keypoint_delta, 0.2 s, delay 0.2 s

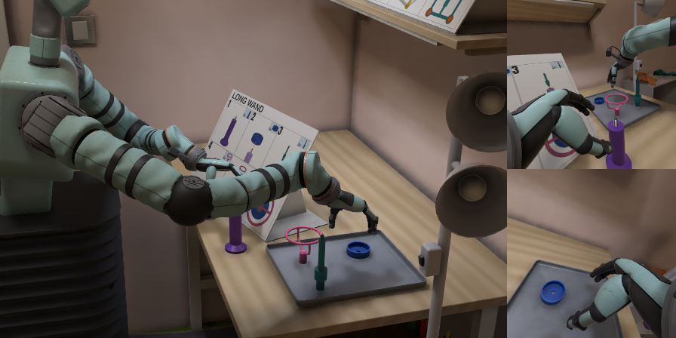R 217 704 1341, 9 94 34, 98 -3 -18, 72, tips 12 -3 104, 18 82 106, 3 82 105. L -58 689 1472, 31 72 -62, -95 26 -18, 58, tips 12 -4 104, 18 -74 106, 3 -75 105. Base. Camera 1555, 0 39 92, 100 0 0

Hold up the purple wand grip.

R514528516502505485493505484t500500500 L503544535497441452490459459t501500500i500500500m499500500 B500500500
